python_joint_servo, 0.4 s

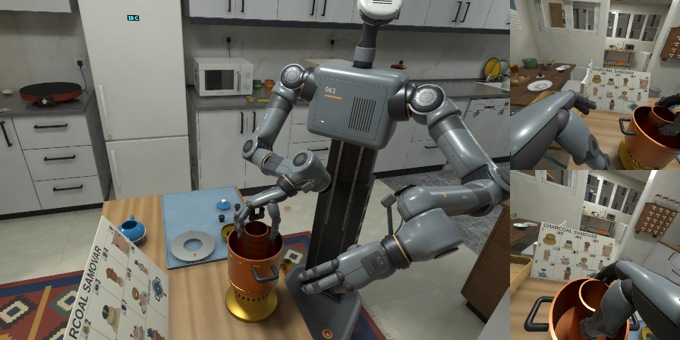R joints 32 16 -51 100 -13 -108 120, 589 -45 252, 38 11 -92, 46 -88 8, 65, tips 17 7 124, 27 88 125, 6 88 125, -14 43 57. L joints 37 50 -28 91 89 -57 18, 652 161 297, -22 -60 -77, -94 35 0, 96, tips 17 13 122, 29 -106 123, 6 -107 125, -13 -41 67. Torso joints 816. Base. Camera 1148 270 781, -76 -45 -47, -53 85 5
right.servo_j([0.565, 0.274, -0.889, 1.742, -0.219, -1.880, 2.088])
right.gripper.move(0.065)
right.move_thumb(0.017, 0.007, 0.124)
right.move_index(0.027, 0.088, 0.125)
right.move_middle(0.006, 0.088, 0.125)
right.move_ring(-0.014, 0.043, 0.057)
left.servo_j([0.652, 0.872, -0.493, 1.590, 1.548, -1.003, 0.314])
left.gripper.move(0.096)
left.move_thumb(0.017, 0.013, 0.122)
left.move_index(0.029, -0.106, 0.123)
left.move_middle(0.006, -0.107, 0.125)
left.move_ring(-0.013, -0.041, 0.067)
torso.move(0.816)
base.move(0.000, 0.000, 0.000)

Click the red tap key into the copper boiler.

right.servo_j([0.564, 0.275, -0.889, 1.743, -0.219, -1.880, 2.088])
right.gripper.move(0.082)
right.move_thumb(0.017, -0.001, 0.124)
right.move_index(0.028, 0.097, 0.125)
right.move_middle(0.006, 0.097, 0.125)
right.move_ring(-0.013, 0.040, 0.066)
left.move_index(0.029, -0.106, 0.124)
left.move_ring(-0.013, -0.040, 0.068)
base.move(0.000, 0.000, 0.001)
